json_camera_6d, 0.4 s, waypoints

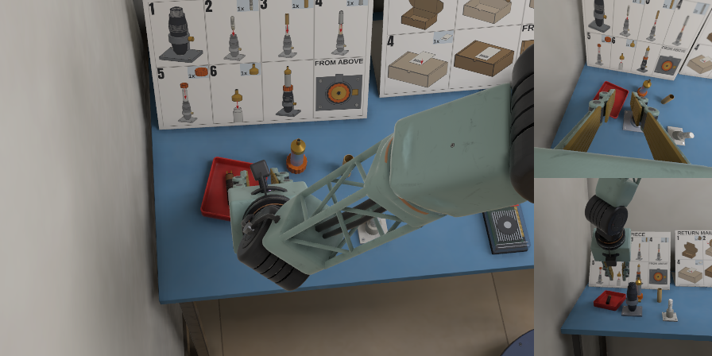R -11 6 1319, -8 -25 96, 99 -9 6, 40. Camera 1362, 1 -42 -91
{"arm": {"position": [-0.011, 0.006, 1.319], "rotation": [-0.075, -0.963, -0.258, 0.994, -0.094, 0.061], "gripper": 0.040}}

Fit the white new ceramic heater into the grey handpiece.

{"arm": {"position": [0.133, 0.018, 1.304], "rotation": [-0.098, -0.970, 0.222, 0.995, -0.089, 0.049], "gripper": 0.040}}
